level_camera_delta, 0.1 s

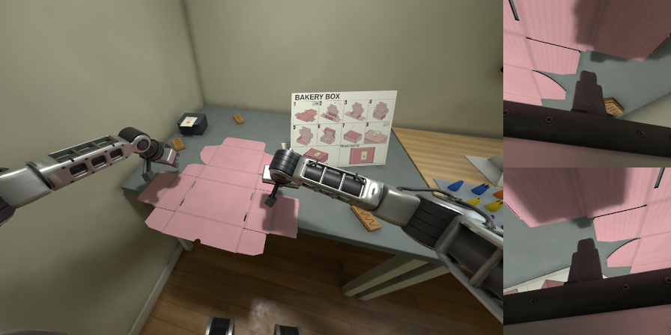R 101 459 385, 11 88 46, -97 0 24, 0. L -305 460 487, 11 88 46, -97 0 24, 0. Base. Camera 1299, 0 70 71, 100 0 0

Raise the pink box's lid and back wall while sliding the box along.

R500490500500500500500 L500489501500500500500 B500500500
